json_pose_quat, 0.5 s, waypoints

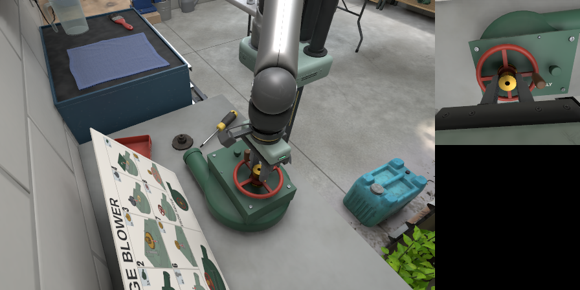R 452 498 153, 0 0 -100, -3 -100 0, 29. Camera 704 757 629, -32 -59 -74, -87 50 -2
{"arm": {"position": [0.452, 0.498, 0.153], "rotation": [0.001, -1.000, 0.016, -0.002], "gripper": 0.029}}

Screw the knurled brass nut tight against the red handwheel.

{"arm": {"position": [0.453, 0.498, 0.154], "rotation": [0.000, -0.831, 0.557, -0.002], "gripper": 0.000}}
